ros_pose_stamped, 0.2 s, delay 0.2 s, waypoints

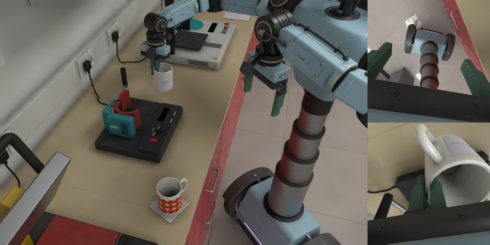R 434 -485 1001, 11 9 -99, -64 77 0, 6. L 370 91 1229, 0 0 -100, 0 -100 0, 110. Camera 899 634 1795, -35 -66 -67, -88 47 0
right_pose: {position: {x: 0.4343, y: -0.4846, z: 1.0015}, orientation: {x: -0.338, y: 0.939, z: 0.024, w: 0.067}}
right_gripper: {position: 0.0060}
left_pose: {position: {x: 0.3705, y: 0.0910, z: 1.2291}, orientation: {x: -1.000, y: -0.001, z: 0.000, w: 0.000}}
left_gripper: {position: 0.1100}

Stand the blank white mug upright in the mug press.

right_pose: {position: {x: 0.4831, y: -0.4451, z: 1.0052}, orientation: {x: -0.031, y: 0.997, z: 0.003, w: 0.069}}
right_gripper: {position: 0.0000}
left_pose: {position: {x: 0.3711, y: 0.0907, z: 1.2290}, orientation: {x: -1.000, y: -0.001, z: 0.000, w: 0.000}}
